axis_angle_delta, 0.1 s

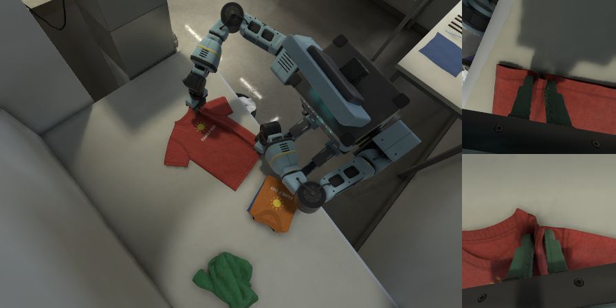R 493 -423 14, 0 -1 -100, -93 -36 0, 17. L 350 -67 15, 0 -2 -100, 94 35 -1, 17. Base. Camera 817 219 1117, -28 -29 -92, -83 55 8

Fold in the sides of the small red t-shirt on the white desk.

right position: -0.1 -0.1 -0.3; rotation: -0.15 0.97 -0.19 0.4; gripper: 1.7
left position: 0.0 0.0 -0.3; rotation: 0.85 0.52 0.00 0.5; gripper: 1.7
base: 0.0 0.0 0.0
